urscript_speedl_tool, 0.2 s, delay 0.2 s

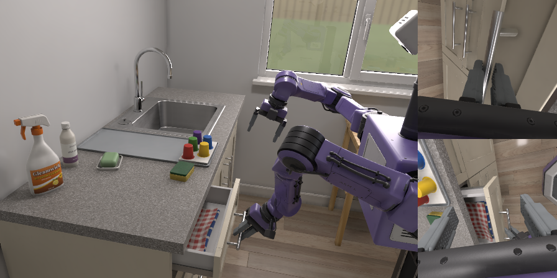R 225 493 1176, -29 95 7, 93 30 -22, 94. L 135 760 911, -64 76 14, -74 -65 16, 17. Base. Camera 1555, 2 41 91, 100 -4 0

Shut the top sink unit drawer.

speedl(in_tool([0.000, 0.000, 0.000, 0.00, 0.00, 0.00]), a=5) # right
rq_move(0) # right
speedl(in_tool([0.000, 0.052, 0.052, -0.23, 0.00, 0.00]), a=5) # left
rq_move(211) # left
set_base([0.000, 0.000, 0.00])
